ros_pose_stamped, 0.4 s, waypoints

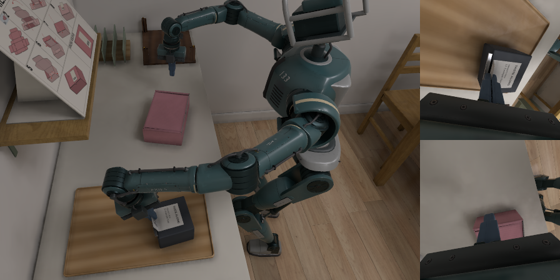R 542 -192 136, 1 1 -100, -100 -2 -1, 0. L 478 472 107, -32 -12 -94, -85 -39 34, 0. Base. Camera 309 908 953, 3 -67 -74, -99 -11 6
right_pose: {position: {x: 0.5418, y: -0.1924, z: 0.1361}, orientation: {x: -0.712, y: 0.702, z: 0.000, w: 0.007}}
right_gripper: {position: 0.0000}
left_pose: {position: {x: 0.4780, y: 0.4719, z: 0.1068}, orientation: {x: 0.829, y: -0.532, z: -0.103, w: 0.138}}
left_gripper: {position: 0.0002}
base: {forward: 0.0000, left: 0.0000, turn_left: 0.000}

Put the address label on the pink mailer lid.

right_pose: {position: {x: 0.5420, y: -0.1922, z: 0.1360}, orientation: {x: -0.713, y: 0.702, z: -0.001, w: 0.006}}
right_gripper: {position: 0.0003}
left_pose: {position: {x: 0.4672, y: 0.4666, z: 0.1363}, orientation: {x: 0.829, y: -0.532, z: -0.102, w: 0.136}}
left_gripper: {position: 0.0000}
